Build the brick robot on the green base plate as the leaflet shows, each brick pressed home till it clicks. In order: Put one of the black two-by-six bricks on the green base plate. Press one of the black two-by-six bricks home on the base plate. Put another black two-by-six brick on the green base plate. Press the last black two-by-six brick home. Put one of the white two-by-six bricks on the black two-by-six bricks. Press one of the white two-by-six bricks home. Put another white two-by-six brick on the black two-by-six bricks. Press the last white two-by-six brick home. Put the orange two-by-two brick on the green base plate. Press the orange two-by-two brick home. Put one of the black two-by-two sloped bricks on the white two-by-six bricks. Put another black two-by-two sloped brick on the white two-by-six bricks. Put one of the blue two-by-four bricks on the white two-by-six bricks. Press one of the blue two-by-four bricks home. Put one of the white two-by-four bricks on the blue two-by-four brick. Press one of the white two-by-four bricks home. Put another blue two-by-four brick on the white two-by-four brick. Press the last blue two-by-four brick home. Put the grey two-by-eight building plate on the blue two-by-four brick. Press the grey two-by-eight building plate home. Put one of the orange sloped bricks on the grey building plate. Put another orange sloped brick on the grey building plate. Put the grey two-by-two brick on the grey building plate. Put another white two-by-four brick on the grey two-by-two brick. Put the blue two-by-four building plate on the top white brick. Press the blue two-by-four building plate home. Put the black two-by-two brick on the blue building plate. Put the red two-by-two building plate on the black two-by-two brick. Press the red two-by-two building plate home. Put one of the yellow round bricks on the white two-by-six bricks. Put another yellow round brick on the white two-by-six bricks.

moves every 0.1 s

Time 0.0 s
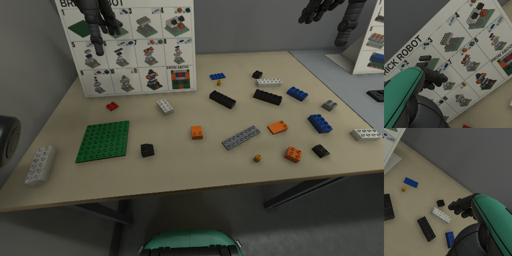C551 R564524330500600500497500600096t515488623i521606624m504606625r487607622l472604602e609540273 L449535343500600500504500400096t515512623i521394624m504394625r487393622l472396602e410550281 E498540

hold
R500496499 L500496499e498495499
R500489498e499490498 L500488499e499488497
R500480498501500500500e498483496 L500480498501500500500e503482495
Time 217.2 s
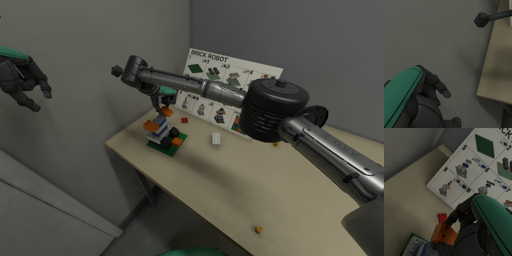C545 R468590364500600500545500589014t514528624i516568625m507545563r490543556l478542551e533541303 L410547315500600500522500402021t515479624i515428625m507457574r490460566l478461560e372530224 E492540

E398501
E403501
E428500
hold
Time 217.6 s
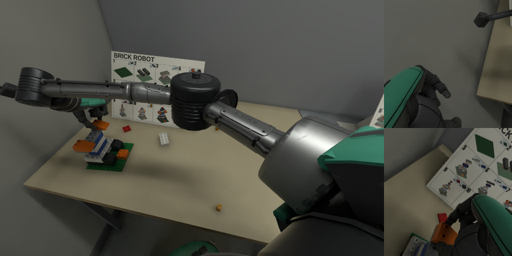C544 R416590341500600500506500600014t514528624i516568625m507545563r490543556l478542551e500541310 L382547272500600500559500419021t515479624i515428625m507457574r490460566l478461560e384530173 E469540

hold
hold
hold
hold
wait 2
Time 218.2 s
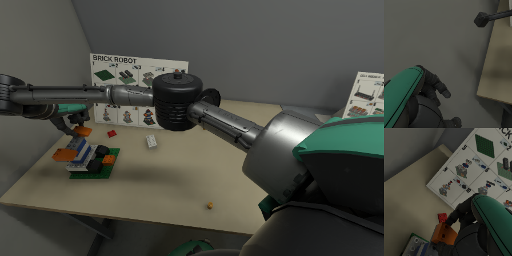C544 R409590335500600500500500600014t514528624i516568625m507545563r490543556l478542551e495541309 L380547264500600500564500423021t515479624i515428625m507457574r490460566l478461560e387530166 E466540

R500501500500499499500t502513497i501487497
Rt500501500i500499500
Rt500499500i500501500
Rt500499500i501501500
Rt500498500i500502500
Rt500497500i500502500
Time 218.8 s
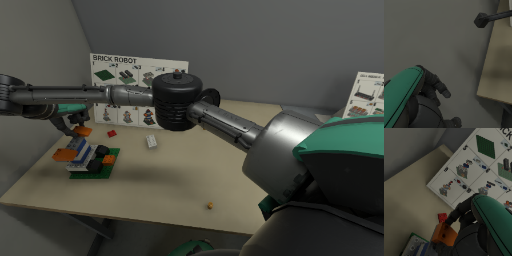C544 R409590335500600500499500600017t514525624i516571625m507545563r490543556l478542551e495541309 L380547264500600499564500423021t515479624i515428625m507457574r490460566l478461560e387530166 E466540

Rt501490500i500508500m500499504r500498504l501498502
Rt501489500i500506500m500500506r500499503l501497503
Ri500503500m500500506r500498507l500498505
Rt500498500i499500500m500500506r500500504l500499504
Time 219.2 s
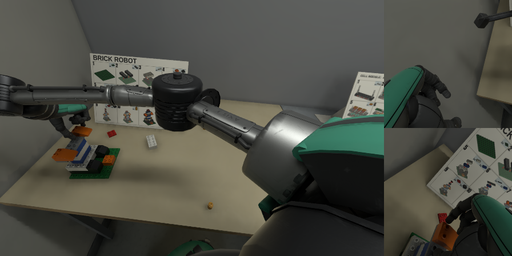C544 R409591335501600500500500600029t515516624i516577626m507544569r490541561l478539555e495542309 L380547264500600499564499423021t515479624i515428625m507457574r490460566l478461560e387530166 E466540

Rm500499505r500499503
R500498499t500501501r500500502l500500502
R500491500
R501479501t500501500m500500501r500500502l501500502
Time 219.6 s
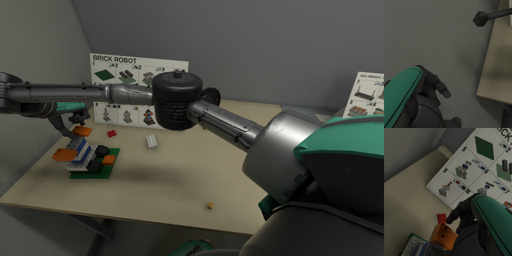C544 R409588335501600500499500600028t515517625i515577626m507543574r490541564l478539558e495541309 L380547264500600499564499423021t515479624i515428625m507457574r490460566l478461560e387530166 E466540

R508473509r500500502l501500502e509480509
R520476520e519479518
R530481529500499500500r500500502
R537486533500497500500
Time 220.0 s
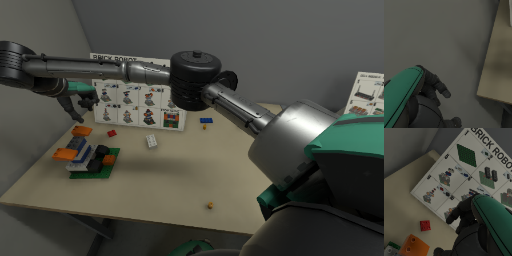C544 R419578344500600501498499600028t515517624i515577626m507543574r490541566l479539559e503534316 L380547264500600500564499423021t515479624i515428625m507457574r490460566l478461560e387530166 E466540

R541490533500497500500
R543493532500498499500
R544494530499498499500e545497518
R546495527499497500500e547496516
